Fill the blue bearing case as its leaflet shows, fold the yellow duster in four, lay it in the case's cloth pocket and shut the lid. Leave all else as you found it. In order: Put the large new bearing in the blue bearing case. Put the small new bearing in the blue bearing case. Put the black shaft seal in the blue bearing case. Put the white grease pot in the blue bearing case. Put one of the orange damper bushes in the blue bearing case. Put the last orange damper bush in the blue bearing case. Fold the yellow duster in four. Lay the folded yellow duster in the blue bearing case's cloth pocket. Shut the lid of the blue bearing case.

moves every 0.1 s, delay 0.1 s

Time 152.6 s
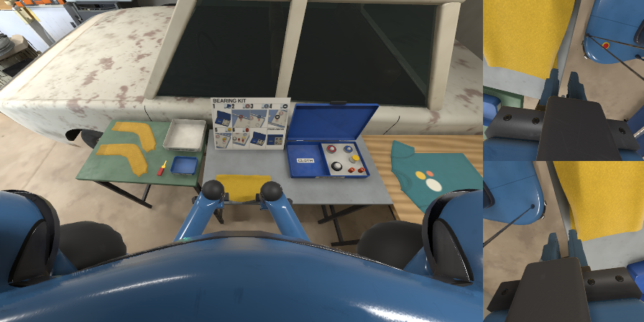C560 R526696304501599512510488599019e563651228 L474695305500599512505512401018e436651230 E500560

R491494505499517502535 L461489509498482499500
R485495506499517501500 L452491510499483500500
R480495508499518501500 L448493510500484500500
R475496510499518501500 L447493509500484500500
R472497512499517502500 L447493510501483501500
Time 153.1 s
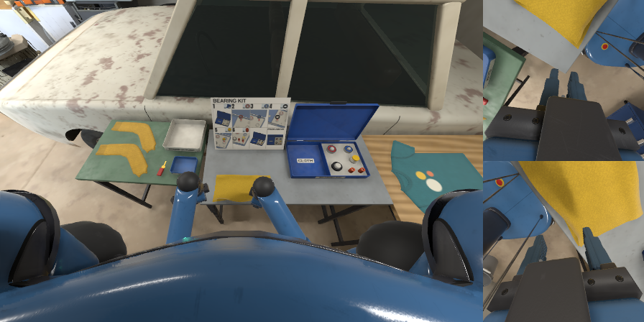C560 R519693307502599510542490590060e560652234 L450689310499600510537509408018e443651227 E500560

R470498513499517502500 L447493511502483502500
R470498513499518501500 L447493510502484502500
R470498512498518501500 L446494507503484501500
R471498512499517502500 L447496504504484501500
R472498512499517502500 L454497501503486501500
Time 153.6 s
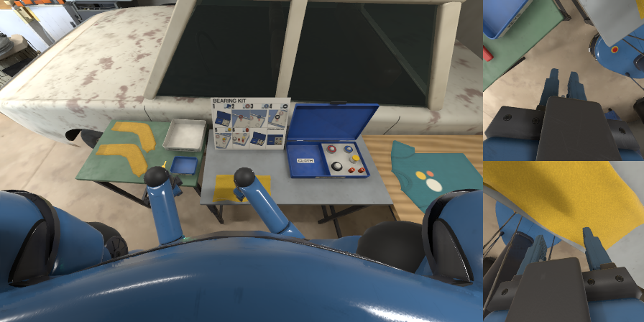C560 R502692314503600507570493571060e551653248 L422685314495599513564513424018e449652234 E500560

R472497511499518502500 L464498498503488501500
R472497511499518502500 L479499498502493501500
R471497511499517501500
R471497512499517501500
R471498513499517502500
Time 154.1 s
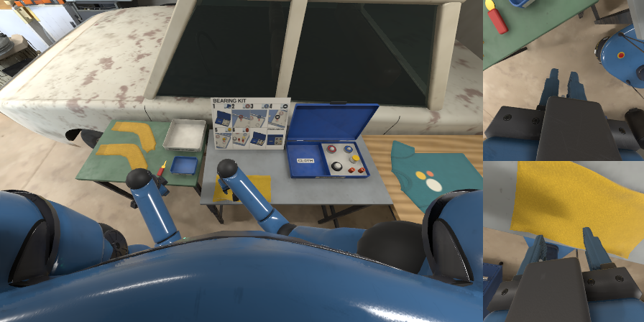C560 R486691320503600504590496544060e539651260 L409685314492598516574516434018e449653238 E500560

R471500512499518502500
R472503511499518501500
R475506510499517501500
R479508509499517502500
R483509507499515502500
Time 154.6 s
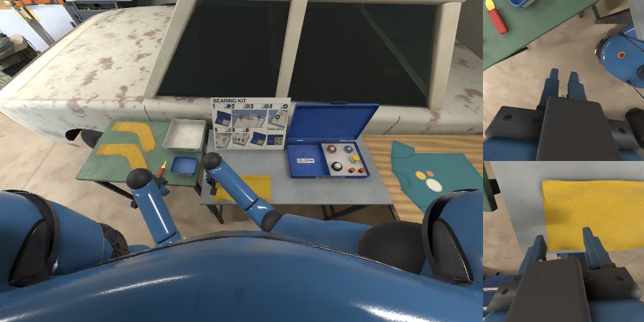C560 R472693326501600501599498512060e528646270 L409685314492598516574516434018e449653238 E500560

R488508505499511501500
R494504503500506501500
R498501500
hold
R500500500500500500500
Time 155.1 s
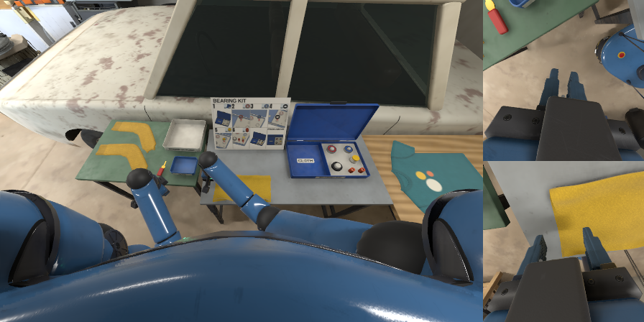C560 R467696328500600500600500497060e524644273 L409685314492598516574516434018e449653238 E500560

hold
hold
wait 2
R501509499
R502518499500501500500
R503522499
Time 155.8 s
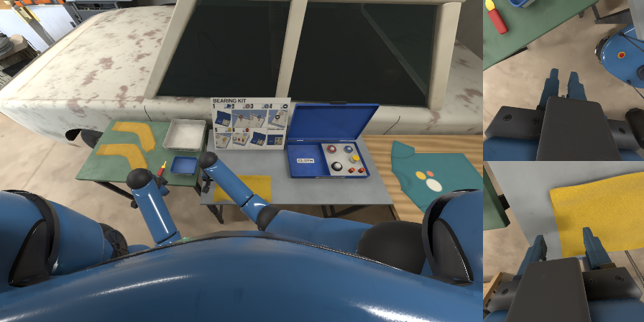C560 R467697328500600500600500497060e525644273 L409685314492598516574516434018e449653238 E500560

R502520500500501500500
R501516500
R500511500500500500494
R501506499
R501502500501500500488
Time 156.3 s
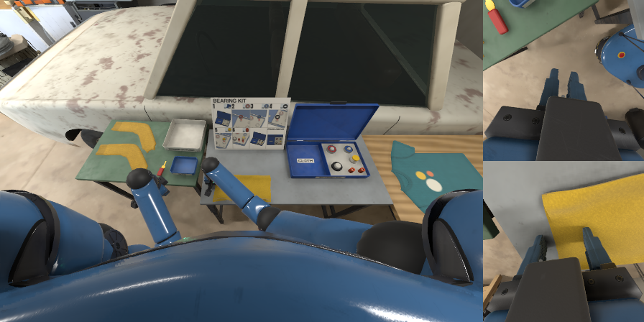C560 R468707328500600500600500496060e525644273 L409685314492598516574516434018e449653238 E500560

R502501500
R503501499500500500482
hold
R502501500500500501494
hold
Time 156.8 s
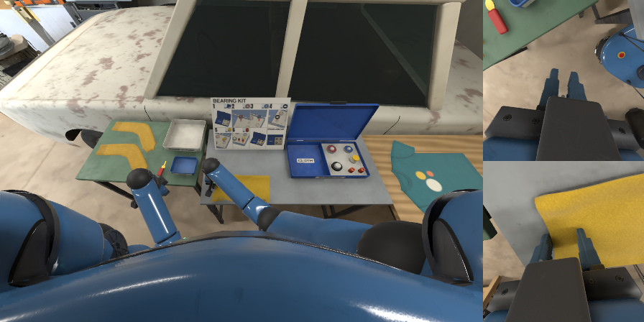C560 R469707328501600500600499496042e525644272 L409685314492598516574516434018e449653238 E500560

R502502500500500500494
R502502500
R502502500500500500494
R503501500
R503501500500500500494
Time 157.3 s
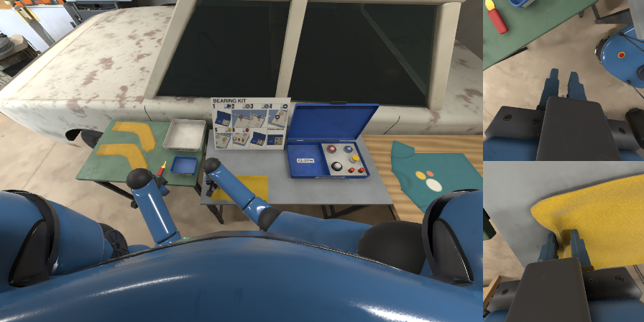C560 R469707328500600500600500496024e526645272 L409685314492598516574516434018e449653238 E500560

hold
R502502499500500500495
hold
R503502500500500500495
R503502500
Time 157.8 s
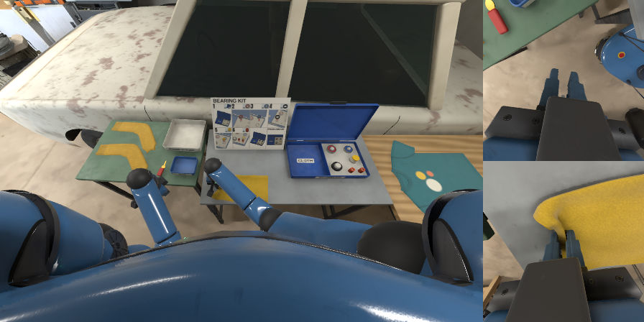C560 R470707328500600501600500496013e527645272 L409685314492598516574516434018e449653238 E500560

R503502499
R503502499
hold
hold
hold
